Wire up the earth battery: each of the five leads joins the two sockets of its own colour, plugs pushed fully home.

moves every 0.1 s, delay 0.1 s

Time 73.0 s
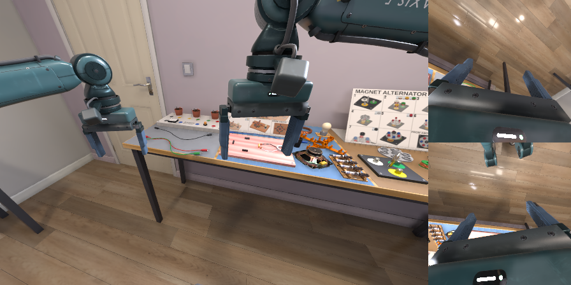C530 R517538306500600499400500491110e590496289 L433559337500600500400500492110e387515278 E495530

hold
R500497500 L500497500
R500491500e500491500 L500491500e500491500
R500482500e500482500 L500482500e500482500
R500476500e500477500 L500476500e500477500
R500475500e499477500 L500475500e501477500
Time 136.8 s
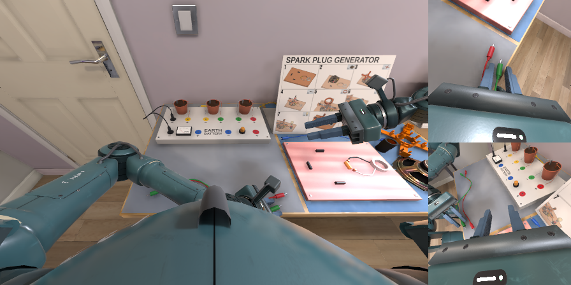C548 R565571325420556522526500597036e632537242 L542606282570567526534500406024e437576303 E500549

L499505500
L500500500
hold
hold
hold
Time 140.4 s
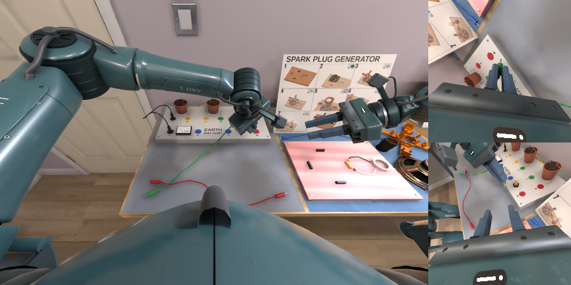C548 R565571325420556522526500597036e632537242 L531584343528588538422544456010e441521313 E500549

L494500538515519516500
L494502537515519516500e511495499
L494505536515519516500
L495508534515519516500
L495511532514518515500
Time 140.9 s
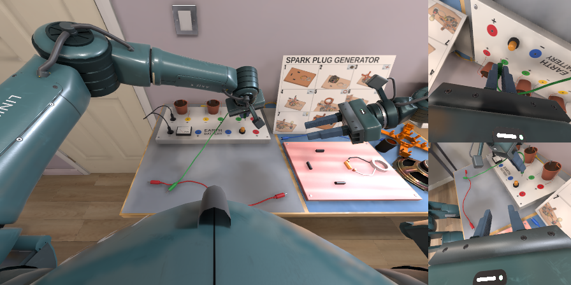C548 R565571325420556522526500597036e632537242 L528586363519582553403524498010e447520313 E500549

L496511526512515512500
L496511519509511509500
L498509512505507506500
L499506506503504503500
hold
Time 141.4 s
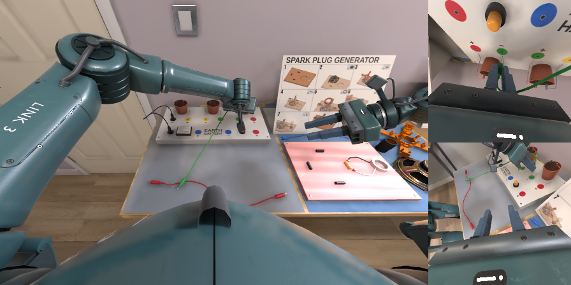C548 R565571325420556522526500597036e632537242 L526592376518575564403501525010e451524313 E500549

L500501500
hold
hold
hold
hold
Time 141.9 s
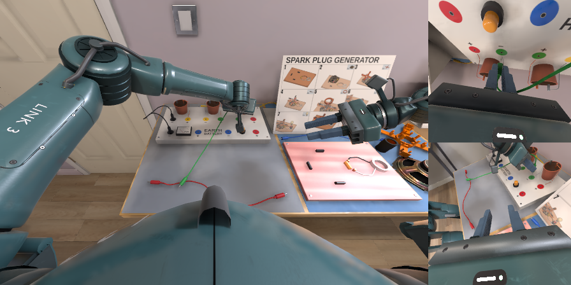C548 R565571325420556522526500597036e632537242 L526592376518574565404500527010e451524313 E500549

hold
hold
hold
hold
hold
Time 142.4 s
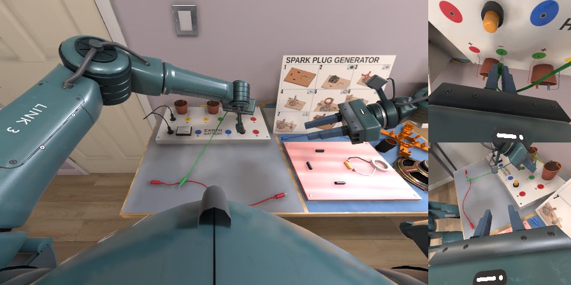C548 R565571325420556522526500597036e632537242 L526592376518574565404500527010e451524313 E500549

L500501500499500501500
L500503500
L501504500499500501500
L501505500498500500500
L501506500
